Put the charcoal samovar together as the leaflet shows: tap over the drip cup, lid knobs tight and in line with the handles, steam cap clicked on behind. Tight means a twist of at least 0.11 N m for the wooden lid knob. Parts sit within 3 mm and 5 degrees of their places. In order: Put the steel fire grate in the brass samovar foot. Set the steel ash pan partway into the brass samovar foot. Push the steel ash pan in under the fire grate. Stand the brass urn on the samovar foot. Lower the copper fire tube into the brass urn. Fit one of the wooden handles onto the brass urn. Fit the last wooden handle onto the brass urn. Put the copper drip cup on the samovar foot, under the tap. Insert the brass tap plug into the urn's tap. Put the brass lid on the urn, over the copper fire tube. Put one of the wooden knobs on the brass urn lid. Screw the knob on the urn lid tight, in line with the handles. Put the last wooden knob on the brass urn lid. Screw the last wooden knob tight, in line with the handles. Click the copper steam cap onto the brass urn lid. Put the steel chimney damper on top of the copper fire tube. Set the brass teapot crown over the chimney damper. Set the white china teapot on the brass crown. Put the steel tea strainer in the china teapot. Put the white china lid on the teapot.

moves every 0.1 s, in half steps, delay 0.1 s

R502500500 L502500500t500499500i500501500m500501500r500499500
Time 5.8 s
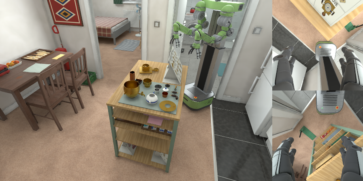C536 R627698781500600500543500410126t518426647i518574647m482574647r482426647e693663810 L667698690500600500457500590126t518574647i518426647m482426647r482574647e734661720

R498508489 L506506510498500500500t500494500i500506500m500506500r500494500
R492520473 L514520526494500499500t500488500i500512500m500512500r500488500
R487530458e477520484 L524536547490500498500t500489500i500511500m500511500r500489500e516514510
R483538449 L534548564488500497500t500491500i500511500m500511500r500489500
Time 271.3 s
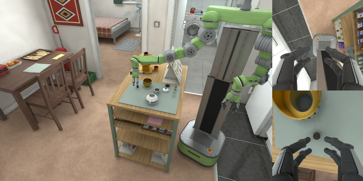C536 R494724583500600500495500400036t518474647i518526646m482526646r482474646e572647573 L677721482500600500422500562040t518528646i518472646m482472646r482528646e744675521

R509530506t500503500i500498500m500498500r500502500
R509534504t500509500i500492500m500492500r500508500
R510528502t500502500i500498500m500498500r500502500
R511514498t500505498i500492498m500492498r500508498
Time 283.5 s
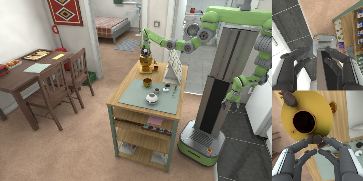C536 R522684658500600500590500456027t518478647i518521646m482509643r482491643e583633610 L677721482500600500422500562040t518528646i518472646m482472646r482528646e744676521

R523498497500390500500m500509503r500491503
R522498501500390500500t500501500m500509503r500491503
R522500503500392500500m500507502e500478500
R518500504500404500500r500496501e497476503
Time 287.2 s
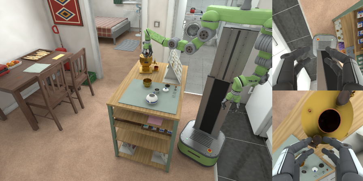C536 R526684658500600500582500557028t518478647i518522646m482519646r482481646e587631608 L677721482500600500422500562040t518528646i518472646m482472646r482528646e744674521

R508500500500482500500i500495500
R503498497500522500500t500502499i500498499m500499499r500501499
R499498494500556500500t500506498i500492497m500494497r500506497
R496500493500584500500t500510496i500487495m500488495r500512495
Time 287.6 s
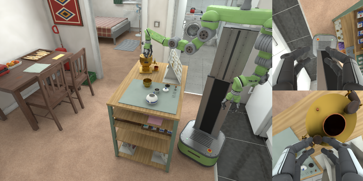C536 R527684659500600500576500565023t518481647i518520647m482517646r482483646e587630608 L677721482500600500422500562040t518528646i518472646m482472646r482528646e744674521

R492500492500602500500t500512495i500484494m500486495r500514495
R489498495500608500500
R490498498500610500500t501512495i500484494
R489498502500610500500t501512496
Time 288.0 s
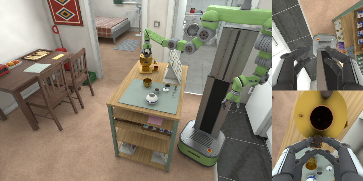C536 R524684658500600500600500509020t518483646i518518646m482506642r482494642e585632609 L677721482500600500422500562040t518528646i518472646m482472646r482528646e744674521

R491498504500608502500
R495498505500596502500
R499498504500578500500t500509497i500488496m500497499r500503499
R501498502500548500500t500503499i500496499m500499500r500501500
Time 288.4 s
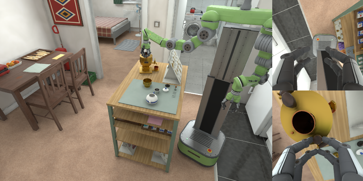C536 R521684659500600500575500434020t519482646i518518646m482506642r482494642e582633611 L677721482500600500422500562040t518528646i518472646m482472646r482528646e744674521

R506498499500516500500t500500499i500501500m500501500r500499500
R509498496500478500500t500499500i500501500m500501500r500499500
R514500493502446500500t500498500i500502500m500502500r500498500
R516500492502416500500t500498500i500502500m500503500r500497500
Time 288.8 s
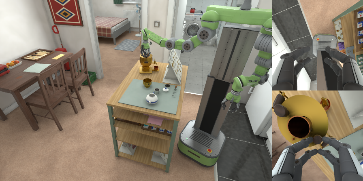C536 R521684659500600500569500428023t519481646i518520646m482508643r482492643e582633611 L677721482500600500422500562040t518528646i518472646m482472646r482528646e744674521

R521500491500398500500m500502500r500498500
R522498493498390500500m500504501r500496501
R523498497500390500500i500499500m500508502r500492502
R522498501500390500500i500499500m500509503r500491503
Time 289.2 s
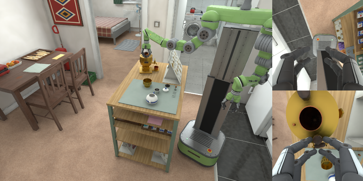C536 R523684658500600500599500486027t519479646i518522646m482510643r482490643e584633609 L677721482500600500422500562040t518528646i518472646m482472646r482528646e744674521

R522500503500392500500m500508502r500492502
R519500505500406500500m500505502r500495502
R515500506500424500500t500502500i500498500m500500501r500500501e495478505 Le491508487
R511498505500452500500t500504500i500496500m500497501r500503501
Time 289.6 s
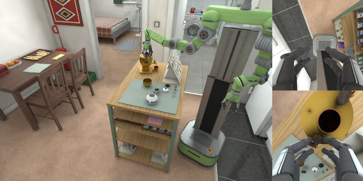C536 R527684659500600500578500562026t519479646i518521646m482520646r482480646e587630608 L677721482500600500422500562040t518528646i518472646m482472646r482528646e744674521

R508498500500482500500t500504500i500496500m500496500r500504500
R503500497500522500500t500501500i500499500m500499500r500501500
R498500493500556500500t500505498i500493498m500494498r500506498
R494500492500584500500t500509496i500487495m500488495r500512495
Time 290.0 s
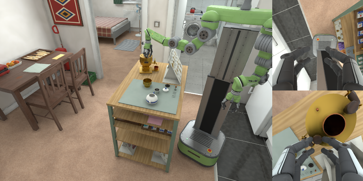C536 R527684659500600500572500569023t519481647i518519647m482517646r482483646e587629608 L677721482500600500422500562040t518528646i518472646m482472646r482528646e744675521

R492498492500602502500t500511495i500483493m500486494r500514494
R491498494500608502500t500510496
R490498498500610500500t500512496i500483494m500494498r500506498
R489498502500610500500
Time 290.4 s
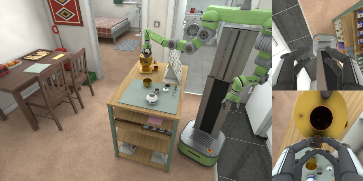C536 R524684658500600500600500509020t518482646i518518646m482506642r482494642e585632608 L677721482500600500422500562040t518528646i518472646m482472646r482528646e744675521

R491498504500608500500
R495498505500596500500
R497498503500576500500t500508497i500487495m500496498r500504498
R501498502500548500500t500503499i500496499m500499500r500501500
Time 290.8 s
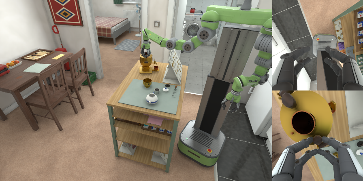C536 R521684659500600500579500439020t518482646i518518646m482506642r482494642e582633610 L677721482500600500422500562040t518528646i518472646m482472646r482528646e744674521

R504498499500518502500t500499500i500501500m500501500r500499500
R509498496500478502500t500499500i500501500m500501500r500499500
R514498493500444500500t500498500i500502500m500502500r500498500
R518498492502416500500t500498500i500502500m500503500r500497500
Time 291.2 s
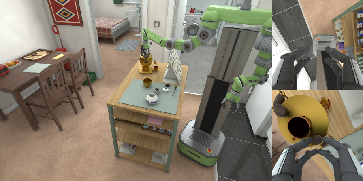C536 R521684659500600500569500428024t518481646i518520647m482508643r482493643e582633611 L677721482500600500422500562040t518528646i518472646m482472646r482528646e744674521

R521500491500400500500m500502500r500498500
R522500493500392500500m500507502r500493502
R521498497500390500500m500509503r500491503
R522498501500390500500m500509503r500491503
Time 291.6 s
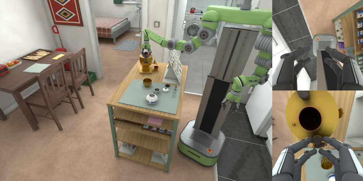C536 R523684658500600500599500486027t518479646i518522647m482511643r482489643e584633609 L677721482500600500422500562040t518528646i518472646m482472646r482528646e744674521

R522500503500392500500m500506502r500494502
R519500505500406500500m500504501r500496501
R515498506500424500500t500502500i500497500m500498501r500502501
R511498505500452500500t500505500i500495500m500496500r500504500
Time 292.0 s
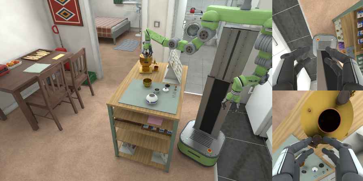C536 R527684658500600500582500557027t518479646i518522647m482520646r482480646e587631608 L677721482500600500422500562040t518528646i518472646m482472646r482528646e744675521

R508500502500478500500i500495500
Rt500501499i500498499m500498499r500502499
Rt500505498i500492497m500493497r500507497
R506500499500500500500t500509496i500486494m500487495r500513495
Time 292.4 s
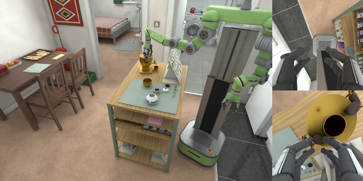C536 R527684659500600500567500574023t518481647i518519647m482516646r482484646e587630608 L677721482500600500422500562040t518528646i518472646m482472646r482528646e744674521

Rt500511496i500484494m500486495r500513495
Rt500512496i500484494r500510496
Rr500506498
R505498497500504500500
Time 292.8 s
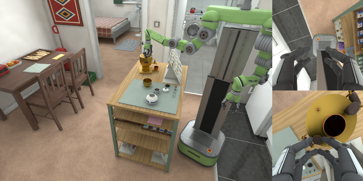C536 R527684659500600500567500574020t518482646i518517646m482506643r482494642e587630609 L677721482500600500422500562040t518528646i518472646m482472646r482528646e744674521

R503498495500528500500
R499498494500556502500
R494498492500584502500
R492498492500602500500
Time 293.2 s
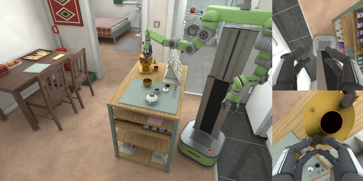C536 R526684658500600500584500554020t518482646i518518646m482506643r482494643e587631608 L677721482500600500422500562040t518528646i518472646m482472646r482528646e744674521

R489498493500608500500
R488498497500608500500
R489498502500610500500
R491498504500608500500
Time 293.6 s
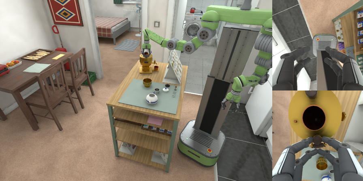C536 R523684658500600500598500480020t518482646i518518646m482506643r482494643e584633609 L677721482500600500422500562040t518528646i518472646m482472646r482528646e744674521

R495498505500596500500
R497498505500578500500t500509497i500488496m500496498r500504498
R501498502500548500500t500503499i500496499m500499499r500501499
Rt500499500i500501500m500501500r500499500
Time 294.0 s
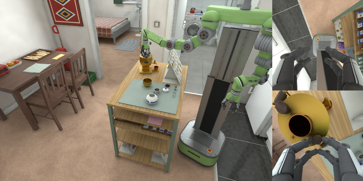C536 R520684659500600500568500426020t518482646i518518646m482506643r482494643e582633611 L677721482500600500422500562040t518528646i518472646m482472646r482528646e744674521

R510498494500478500500t500499500m500501500r500499500
R514500493500444500500t500498500i500502500m500502500r500498500
R518500492500416502500t500498500i500502500m500502500r500498500
R520498493500400502500m500502500r500498500
